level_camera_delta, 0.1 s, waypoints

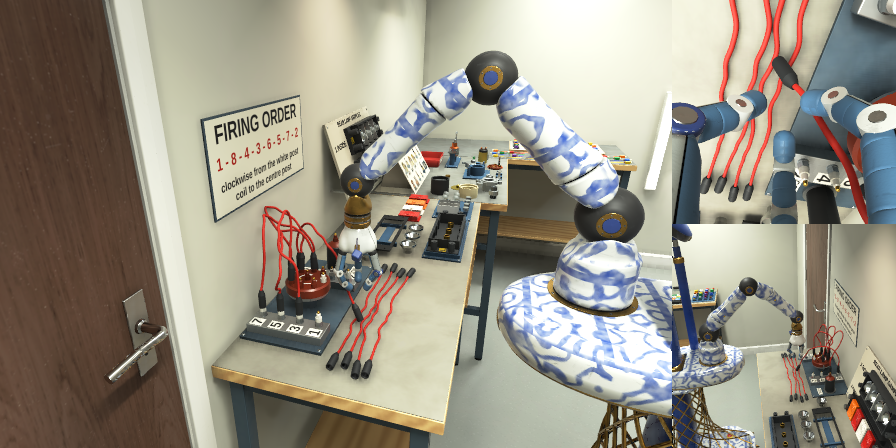R 39 518 919, 0 100 2, -83 -1 56, 30, tips 0 -23 146, 20 11 147, -20 12 146. Base. Camera 623, -1 37 93, 100 3 0

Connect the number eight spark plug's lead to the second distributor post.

R499501499500500500501t500500500i501501500m499500500 B500500500
